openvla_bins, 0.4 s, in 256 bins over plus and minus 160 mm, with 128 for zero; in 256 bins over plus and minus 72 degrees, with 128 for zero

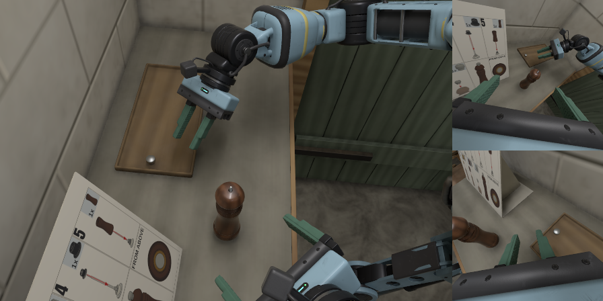R -80 -25 799, -46 86 23, -79 -51 34, 34. L 44 135 507, -43 -25 86, 75 -63 19, 110. Base. Camera 766, 5 -59 -80

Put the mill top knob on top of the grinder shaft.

78 125 169 128 128 128 80 128 128 128 128 128 128 255 128 128 128
